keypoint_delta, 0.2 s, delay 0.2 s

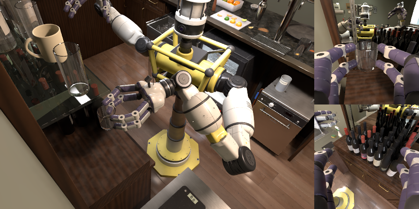R -375 624 1242, -17 50 -85, -98 1 21, 202, tips 29 -117 235, 29 116 235, -29 116 235, -29 -116 235. L -160 724 591, -86 11 -50, -50 0 86, 65, tips 29 45 234, 29 -45 235, -29 -43 234, -29 43 234. Camera 1059, 2 75 67, 100 -3 0

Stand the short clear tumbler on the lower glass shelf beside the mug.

R500500500501499501501500500 L499398531516497461514497496t500489497i500516496m500515497r500486497
